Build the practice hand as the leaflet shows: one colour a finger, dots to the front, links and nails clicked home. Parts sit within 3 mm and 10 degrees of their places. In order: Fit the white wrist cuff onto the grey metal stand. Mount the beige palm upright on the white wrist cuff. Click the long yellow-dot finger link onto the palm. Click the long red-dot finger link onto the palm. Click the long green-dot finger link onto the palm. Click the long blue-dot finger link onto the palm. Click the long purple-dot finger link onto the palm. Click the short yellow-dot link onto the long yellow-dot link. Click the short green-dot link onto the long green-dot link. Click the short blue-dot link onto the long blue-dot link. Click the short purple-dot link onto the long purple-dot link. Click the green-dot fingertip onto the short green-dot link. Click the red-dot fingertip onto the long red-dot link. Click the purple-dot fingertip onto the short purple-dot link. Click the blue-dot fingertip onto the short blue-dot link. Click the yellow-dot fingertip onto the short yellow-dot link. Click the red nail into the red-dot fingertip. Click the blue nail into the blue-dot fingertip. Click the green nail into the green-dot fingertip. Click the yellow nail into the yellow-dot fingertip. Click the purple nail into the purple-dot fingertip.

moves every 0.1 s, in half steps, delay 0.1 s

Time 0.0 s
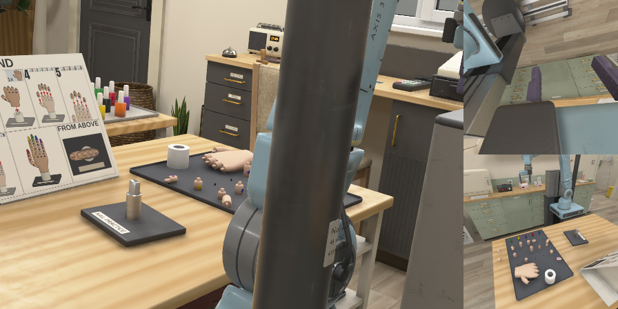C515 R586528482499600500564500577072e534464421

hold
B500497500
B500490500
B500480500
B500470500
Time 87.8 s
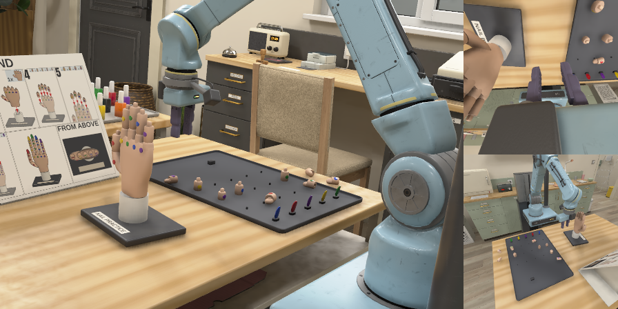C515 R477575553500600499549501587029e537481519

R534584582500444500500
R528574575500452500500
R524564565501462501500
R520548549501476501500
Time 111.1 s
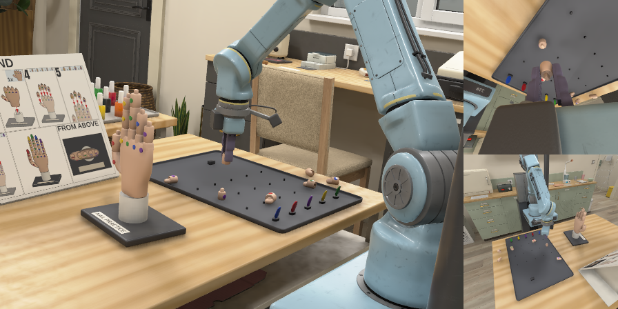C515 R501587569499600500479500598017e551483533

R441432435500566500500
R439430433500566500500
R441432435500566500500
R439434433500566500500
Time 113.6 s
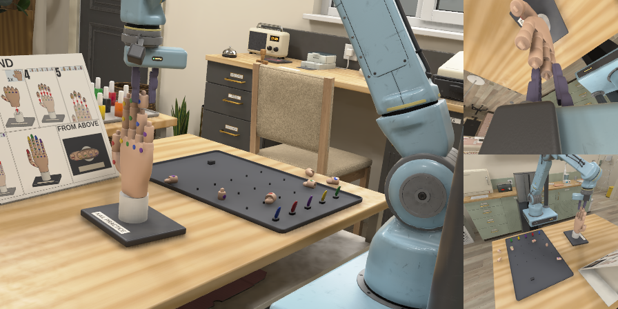C515 R460552523500600500596500527017e533474497

R501506501
R500504503
R497504503500508500500
R496504501500516500500
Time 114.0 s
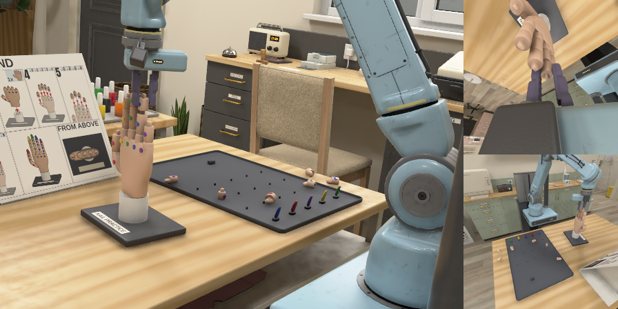C515 R460553522500600500596500529017e533474498

R499506499500512500500
hold
R500508500500496500500
R500510500500492500500
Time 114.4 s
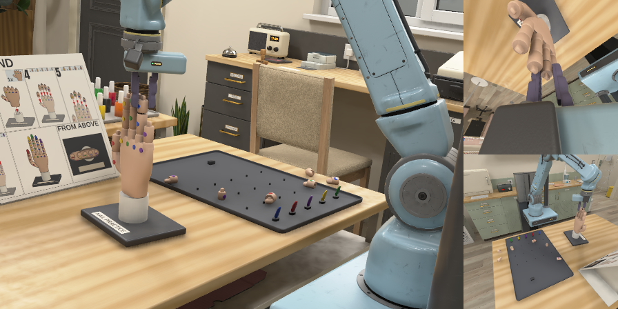C515 R460554523500600500597500523017e533475497

R500512500500494500500
R500514500
hold
hold
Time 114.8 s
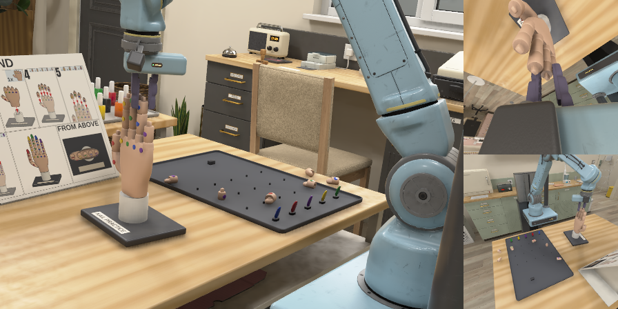C515 R460555522500600500596500526017e533475498

hold
R500506500
R500500500500500500510
R500500500500500500508
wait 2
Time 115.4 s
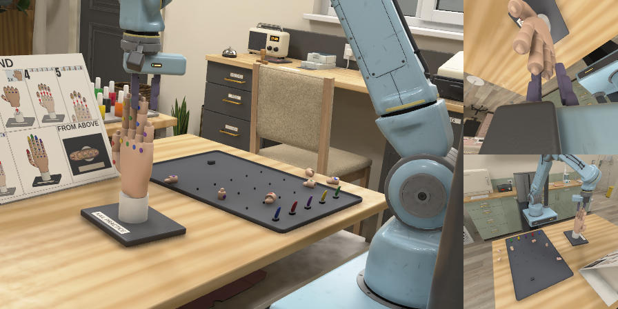C515 R460555522500600500596500526025e532475498

hold
R497500500
R494500500
hold
hold
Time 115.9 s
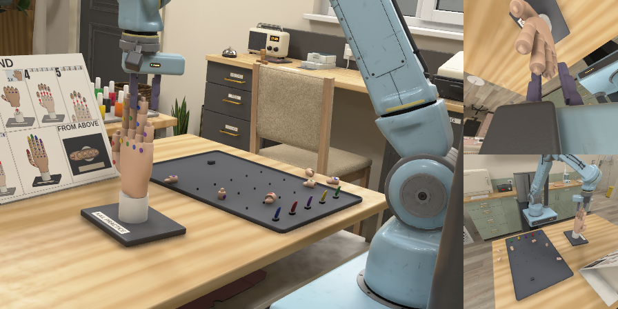C515 R459555522500600500596500526025e532475498

hold
R500484500
R500464500
R500440500
R504432504500494500500
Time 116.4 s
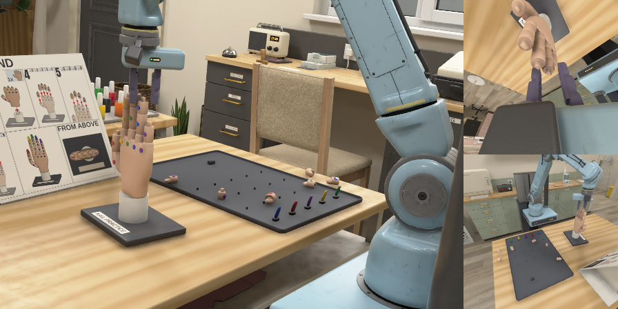C515 R459551522500600500596500526025e533474497

R526468525500476500500
R549514550500456500500
R559552565500442500500
R562568565500434500500
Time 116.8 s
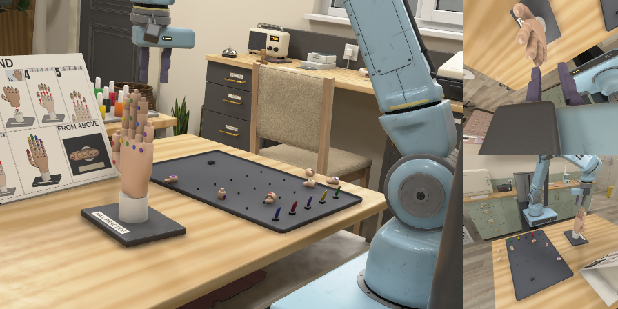C515 R464545528500600500591500543025e538472498

R561574561499432499500
R559574562499432499500e519508548
R559576562500430500500e519512553
R561578564500430500500
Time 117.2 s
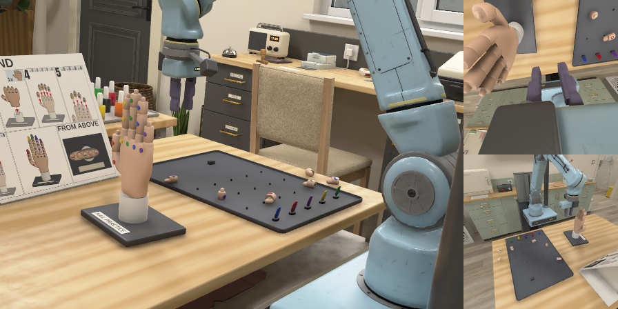C515 R477560542500600499559501581025e542473507

R559578562501430499500
R558578561501432499500
R558578558500432500500
R558580558500434500500
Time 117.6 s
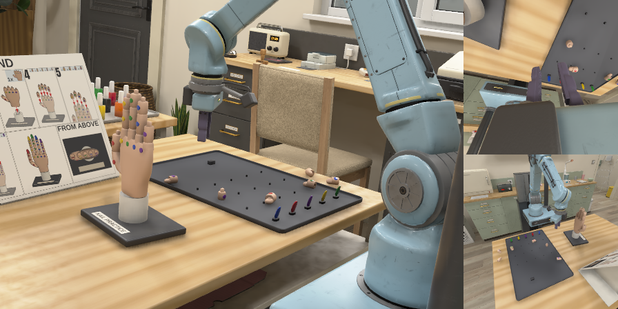C515 R490577555500600499510501599025e545477519

R551578553501440501500
R543572545501450501500
R527564527500470500500
R511556512500486500500
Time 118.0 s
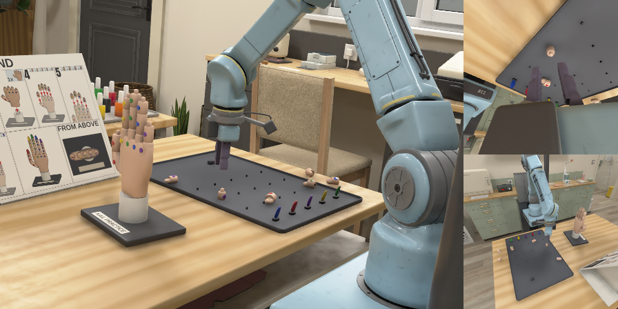C515 R501594567500600499466500594025e549485534

R500538503
R500522500
hold
R500502500
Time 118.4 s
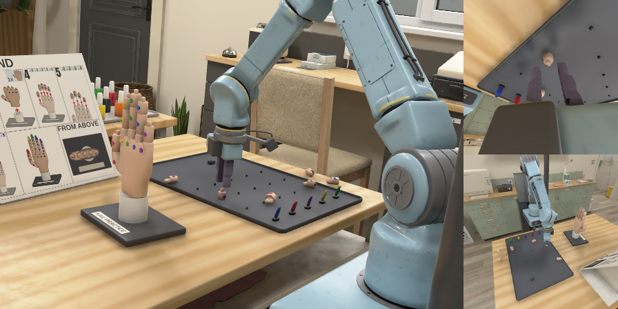C515 R503603568500600499460501592025e547489538

hold
hold
R499512501500508500500
R499526501500516500500
R497532503
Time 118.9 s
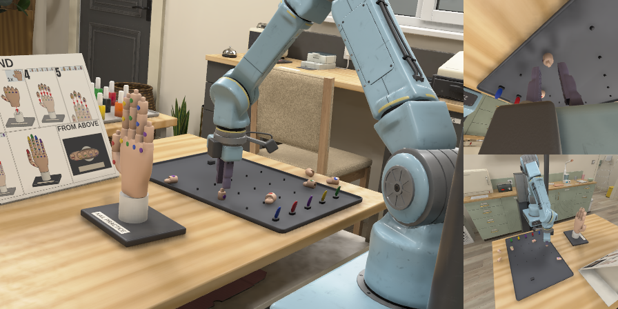C515 R502604568500600499462500593025e546490539

R497528506
R498516507
hold
hold
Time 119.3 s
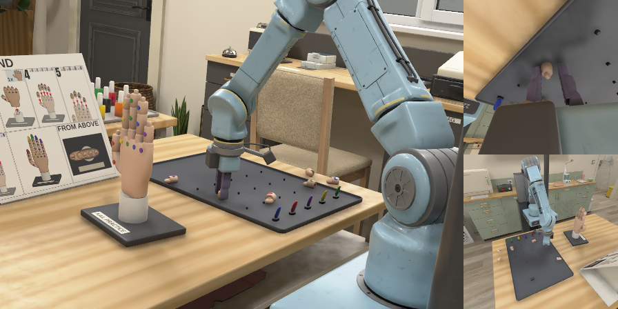C515 R502609569500600499467501594025e543493541

R500500500500500500475
hold
hold
hold
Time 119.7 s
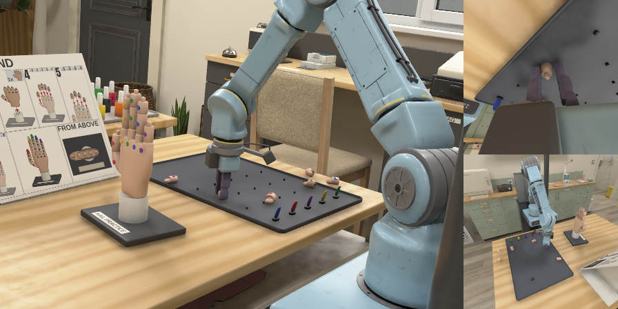C515 R502609569500600499467501594017e543493541

hold
hold
hold
hold
R500490500
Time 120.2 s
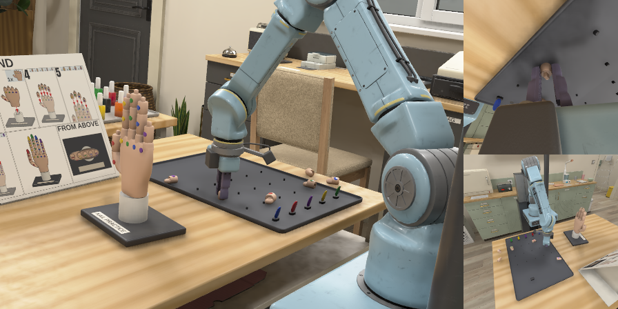C515 R502609569500600499467501594016e543493541

R500476500
R499454499500504500500
R495438494500510500500
R481426474500526500500
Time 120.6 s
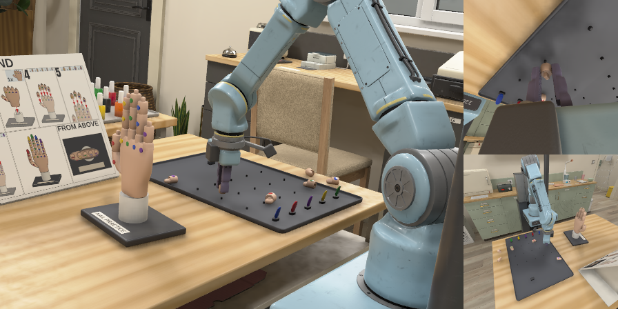C515 R502604569500600499468500595016e545490539

R464422452500546500500
R455422438499556499500
R451420434499562499500
R449420432500566500500
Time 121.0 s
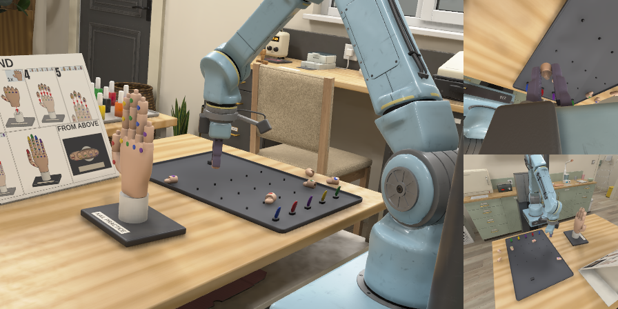C515 R495588561500600500497500600016e545481526

R448422434500564500500
R447422432499564501500
R448426431499564499500
R448426431499566499500
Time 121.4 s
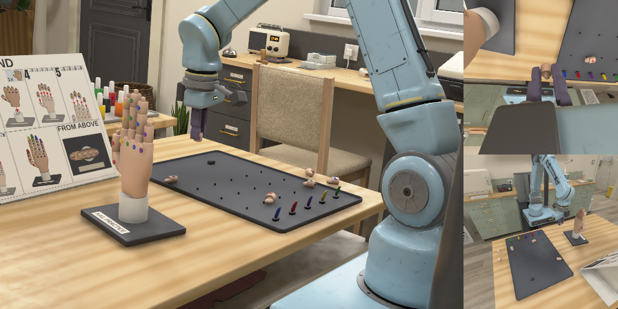C515 R484570546499600500544501590016e543474510

R447424430500566500500
R448426431500564500500
R448430431499562501500
R449440435499554501500
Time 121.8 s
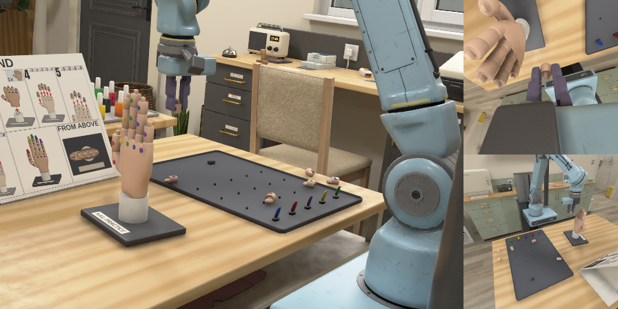C515 R473554530500600500582500558016e542471499

R456454443500542500500
R472492463500526500500
R488528487
R497534500499502501500
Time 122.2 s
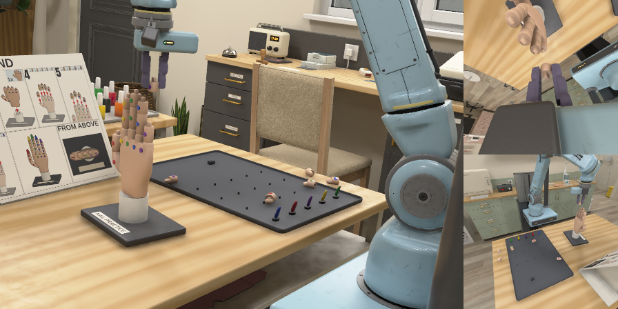C515 R464545518500600500596500529016e539471493

R501520501
R503508500500500500500
hold
hold
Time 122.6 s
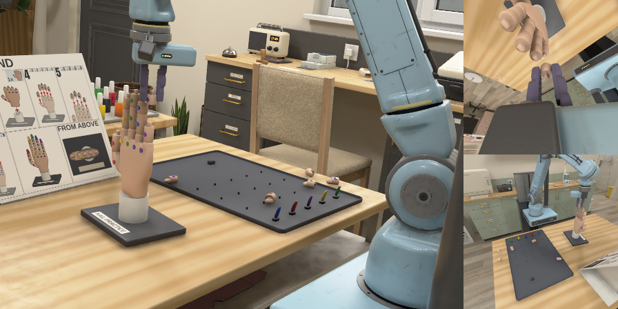C515 R464550518499600499596501528016e538472494

hold
R499508501500502500500
R499516501500504500500
R500526500
R500530500
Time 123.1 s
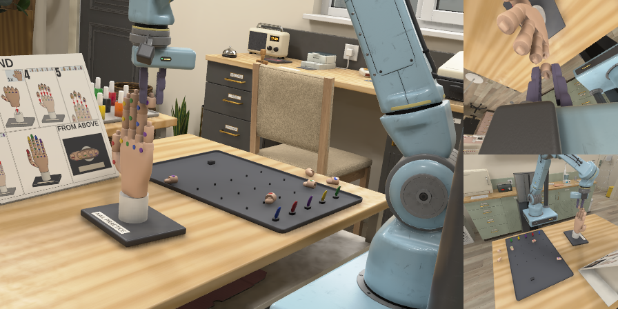C515 R464552519500600499596501527016e537472494

R500524500
R500516500
R501512499500496500500
R501510499500492500500
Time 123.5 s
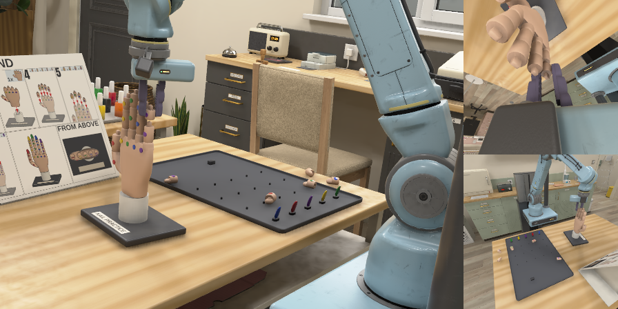C515 R464557519500600499596501527016e535473495

R500506500
R499504501
R497504503500508500500
R497506503500516500500
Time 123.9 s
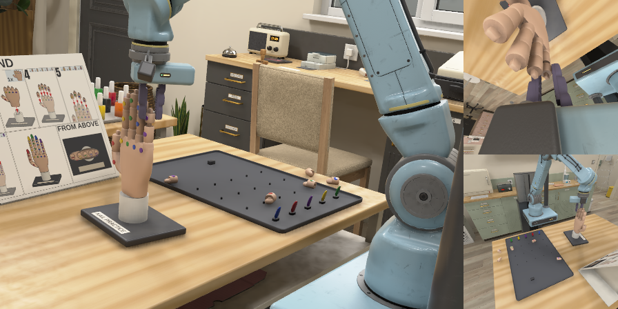C515 R464558518499600499595501530016e535473495

R499506501500512500500
R499508499
R500512500500496500500
R500518500500492500500
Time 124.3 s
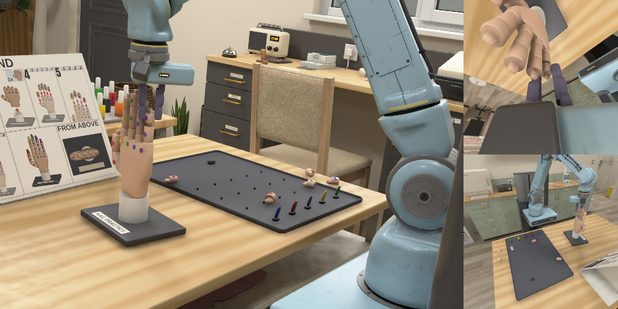C515 R464558518500600499597501523016e535473495

R499520501
R500514500
hold
hold
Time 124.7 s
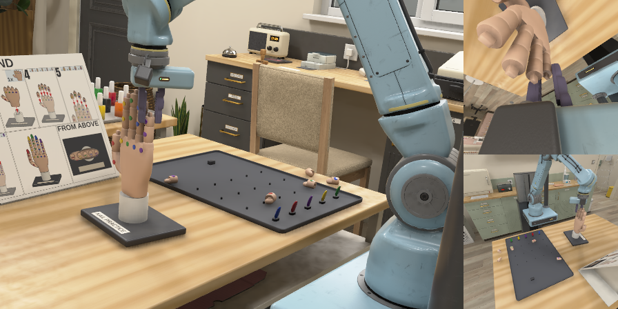C515 R464560518500600499597501526016e534473495

R499508501
R500502503500500500510
R500500503500500500507
hold
hold
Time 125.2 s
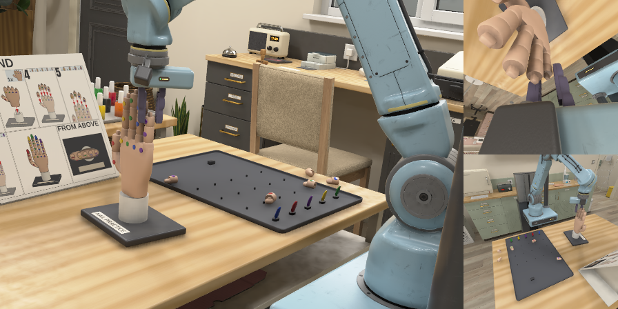C515 R464560518500600499597500526023e534474495

hold
R499500499
R496500498
hold
R497500500
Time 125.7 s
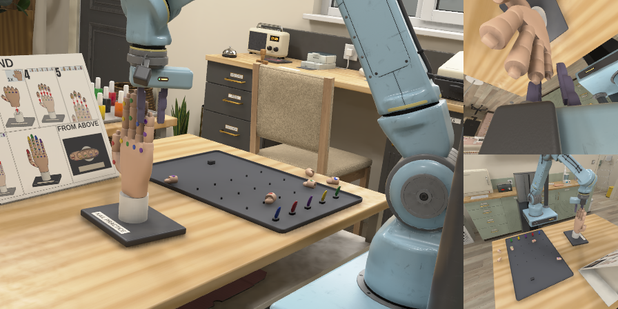C515 R463560518500600499597500526023e534474495

R499498499
hold
hold
hold
R500484500
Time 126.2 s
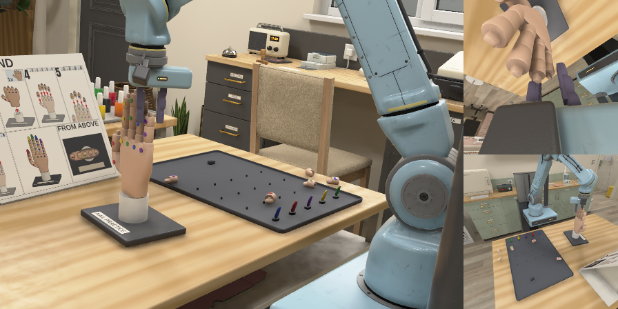C515 R463560518500600499597500526023e534474495

R500464500
R500440500
R505430506499498499500
R535458533499494496500
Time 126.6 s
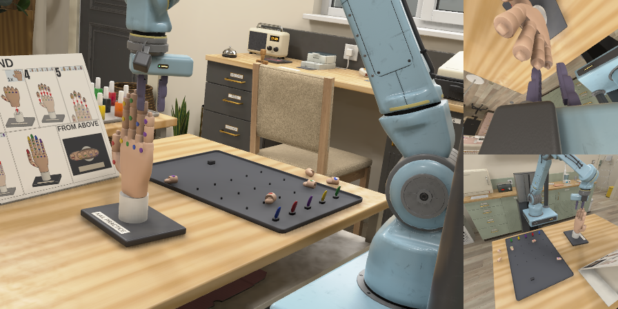C515 R463552518500600499597501526023e536472494

R566504564496488493500
R585538582492482491500
R588552582491478490506e519502545
R588558582491478487500
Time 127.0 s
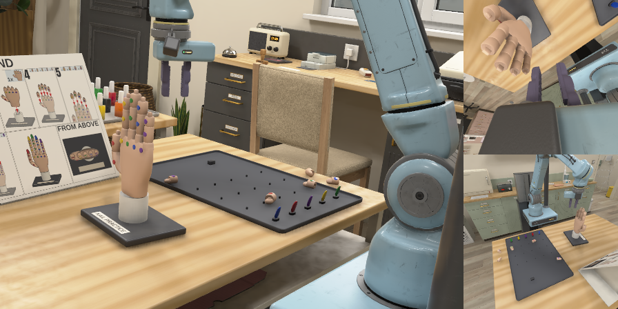C515 R475550530504600496594497534023e542471498

R591560585491476487500
R589562584489476488500
R587560581488478490500
R588560582488478490500
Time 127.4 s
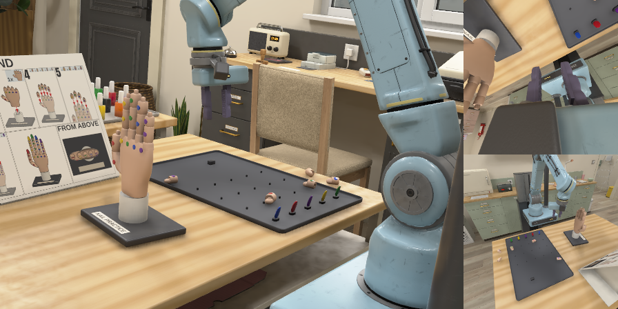C515 R494563548514599490586493551029e543473509

R588560582488478490500
R588560582488478490500
R588560582486478491500
R587560581488478492500
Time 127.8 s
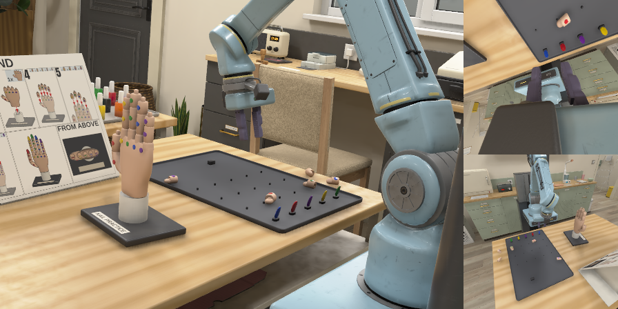C515 R513576566523596484575493565029e544480523

R588560582488478492500
R588562582486478491500
R587560581485480492500
R580556576486482494500
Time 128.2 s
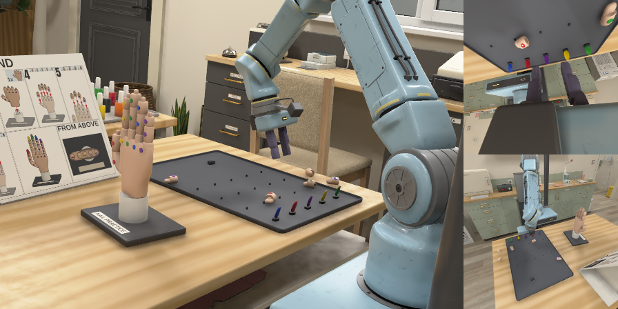C515 R532590584532592478563496577029e546490540

R573550569489486494500
R558540555494490497500
R543530542499496499500
R527518527
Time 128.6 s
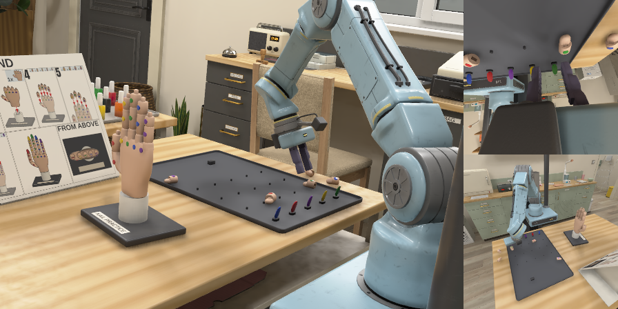C515 R548601599538589474554501584029e550503553

R513510515
R504504504500498500500
hold
hold
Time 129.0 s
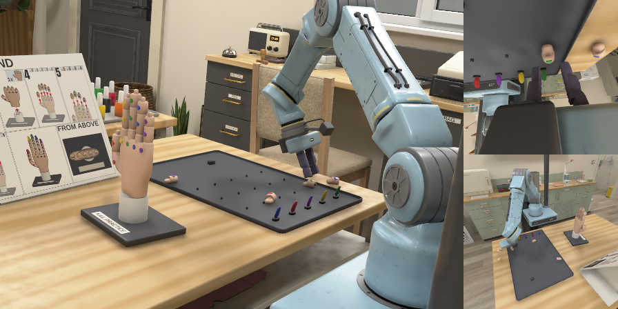C515 R552603602539589474553501585029e551506556

hold
R501514501
R501528501
R501530504
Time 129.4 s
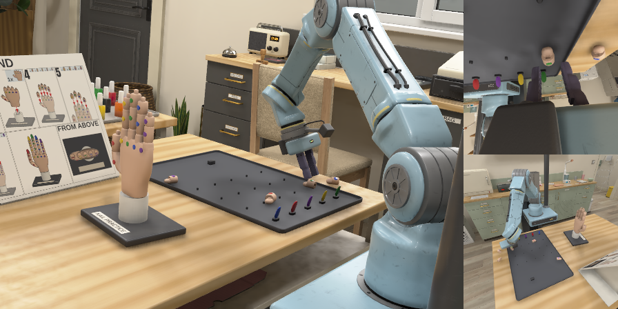C515 R552605603539589475553501585029e551506556

R501522504
R503512503
hold
hold
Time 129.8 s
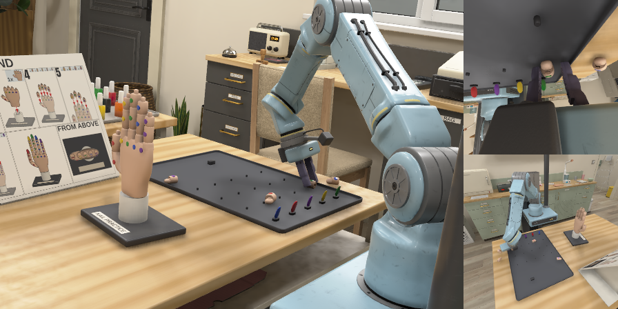C515 R552609603539589475553501585029e551509558

R500500500500500500471
hold
hold
hold
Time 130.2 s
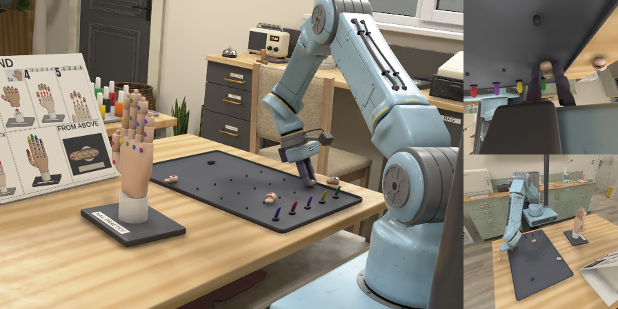C515 R552609603539589475553501585019e551509558

hold
hold
hold
hold
R500488500
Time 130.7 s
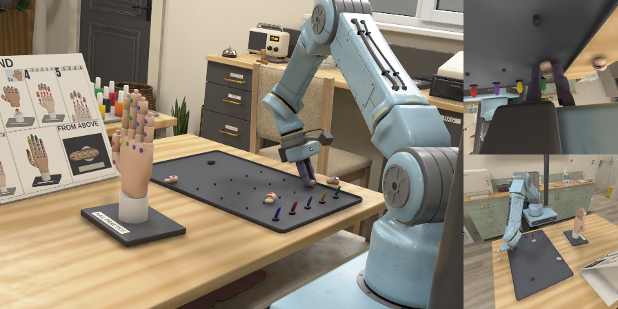C515 R552609603539589475553501585018e551509558

R500474500
R500450500501504499500
R500428500503508497500e511464476
R499404499509516495500
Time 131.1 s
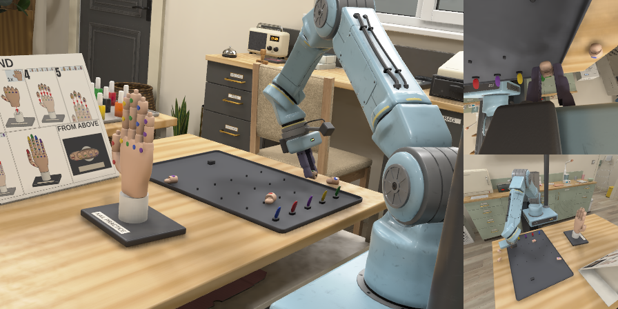C515 R552601603539589475555500584018e551506556

R496386496513526491500
R482378486519536488500
R467378476522542485500
R454384464526542484500
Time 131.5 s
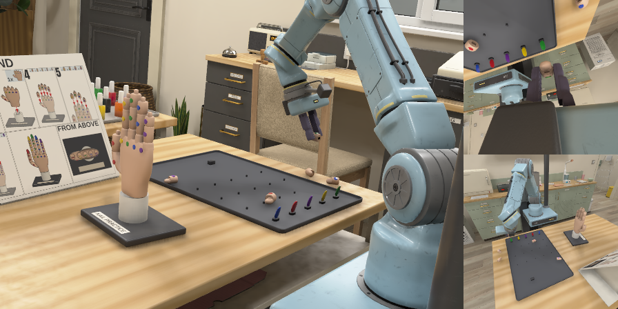C515 R550577601540589477571486569018e552495546

R440394455529542484500
R430406447532540485500
R423414443533540483500
R415424434538540485500
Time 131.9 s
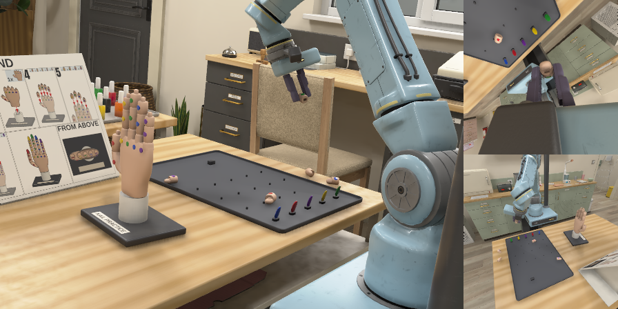C515 R537555591544589484585465539018e546484531

R410434431540540485500
R406450429543538485500
R403464429546536485500
R400478426547536487500
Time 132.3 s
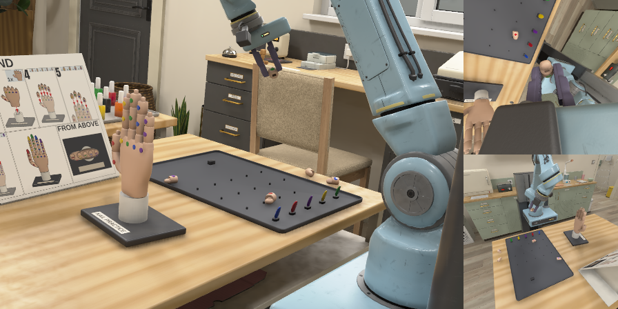C515 R517542576551586498586449500018e539478515

R397486423552536488500
R399494424556532490500
R399498424559530490500
R397498423561530493500e433528447
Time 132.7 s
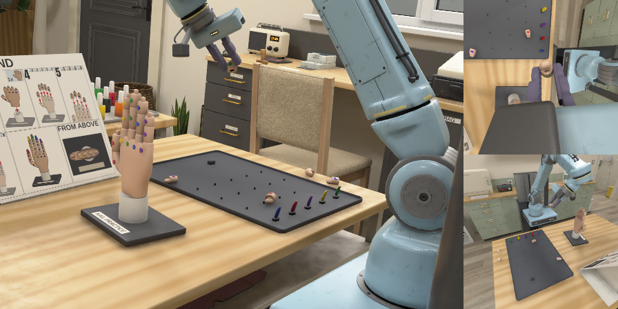C515 R496539560560578518576451458018e528479502

R399498424563526494500e429536446
R402496427565524495500e424548440
R404496430565520495500
R411500432557514497500
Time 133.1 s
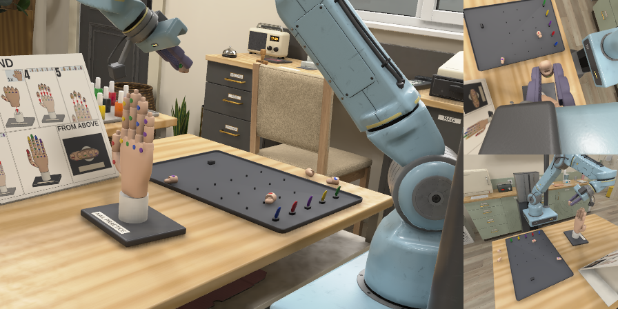C515 R474538543569562539563477426018e512487490

R419504438543510499500
R441516456527506500500
R462528473514502501500
R484526488506500500500
